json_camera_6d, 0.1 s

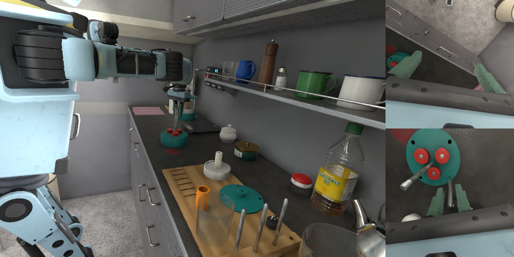R -78 -73 1032, -9 94 32, -80 -25 54, 24. L -391 -237 953, -8 94 32, -66 -29 70, 110. Base. Camera 402, 8 -94 -32
{"right": {"position": [-0.078, -0.073, 1.032], "rotation": [-0.590, 0.208, -0.780, -0.803, -0.253, 0.540], "gripper": 0.024}, "left": {"position": [-0.391, -0.237, 0.953], "rotation": [-0.750, 0.154, -0.643, -0.656, -0.290, 0.697], "gripper": 0.110}, "base": [0.000, 0.000, 0.000]}

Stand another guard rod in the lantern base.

{"right": {"position": [-0.078, -0.077, 1.030], "rotation": [-0.590, 0.209, -0.780, -0.803, -0.252, 0.540], "gripper": 0.024}, "left": {"position": [-0.392, -0.237, 0.953], "rotation": [-0.750, 0.154, -0.643, -0.656, -0.290, 0.697], "gripper": 0.110}, "base": [0.000, 0.000, 0.000]}
